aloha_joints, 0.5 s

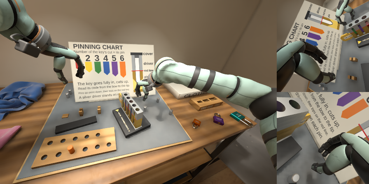R joints 105 69 -74 96 100 -69 51, 652 -174 56, 0 0 -100, 92 39 0, 28, tips 12 19 104, 18 60 105, 3 60 105. L joints 111 57 -51 91 116 -97 46, 608 85 196, 7 4 -100, -73 68 -2, 36, tips 13 -15 105, 18 -64 105, 3 -64 106. Torso joints 108. Base. Head -16 17. Camera 258 -26 372, 78 -26 -57, -26 -96 9
[1.935, 0.992, -0.898, 1.582, 2.027, -1.694, 0.810, 0.45, 0.013, -0.015, 0.105, 0.018, -0.064, 0.105, 0.003, -0.064, 0.106, 1.831, 1.207, -1.289, 1.671, 1.747, -1.205, 0.898, 0.35, 0.012, 0.019, 0.104, 0.018, 0.060, 0.105, 0.003, 0.060, 0.105, 0.108, 0.000, 0.000, 0.000, -0.275, 0.290]

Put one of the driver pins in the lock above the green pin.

[1.934, 0.991, -0.898, 1.579, 2.026, -1.693, 0.807, 0.45, 0.013, -0.014, 0.105, 0.017, -0.064, 0.105, 0.003, -0.063, 0.105, 1.830, 1.328, -1.283, 1.893, 1.727, -1.225, 1.027, 0.35, 0.013, 0.019, 0.104, 0.018, 0.060, 0.105, 0.003, 0.060, 0.105, 0.108, 0.000, 0.000, 0.000, -0.274, 0.290]
